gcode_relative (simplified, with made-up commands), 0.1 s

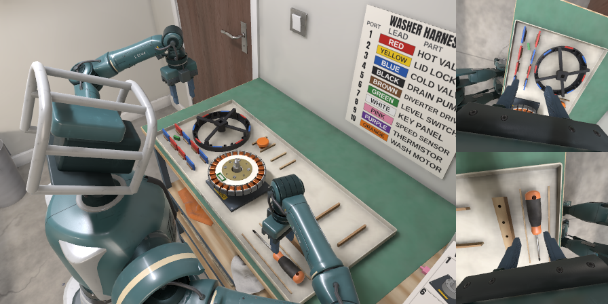R 374 -171 76, 0 2 -100, -99 -14 0, 46. L 407 397 224, -1 -1 -100, 100 4 -1, 52. Base. Camera 19 -561 878, 36 65 -67, 83 -55 -7

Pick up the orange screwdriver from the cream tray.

T1 G91 G1 X-1.7 Y-3.7 Z-4.3 A2.4 B0.5 C-1.9 S46.1
T2 G91 G1 X0.0 Y2.7 Z-6.4
